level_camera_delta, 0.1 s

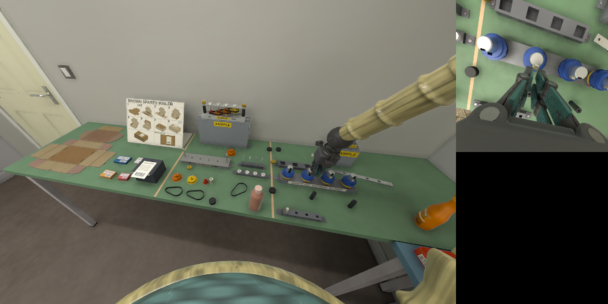R 437 563 519, 3 98 18, 98 0 -19, 8. Base. Camera 1575, 0 65 76, 100 0 0

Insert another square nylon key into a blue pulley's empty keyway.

R501505501500500500498 B500500500
